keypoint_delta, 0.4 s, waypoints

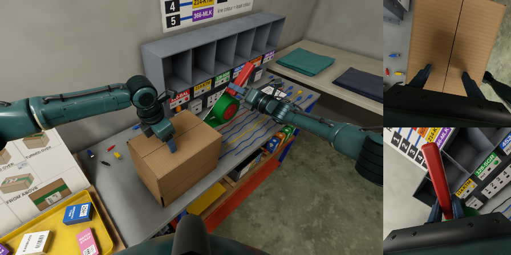R 160 391 628, -65 0 76, 59 64 50, 22. L -83 450 403, 16 98 14, 64 0 -76, 74. Base. Head 0 44. Camera 657, 0 69 72, 100 0 0

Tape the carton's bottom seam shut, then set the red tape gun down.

R496482498513513512488487490 L500509500497499503503500496 B500500500
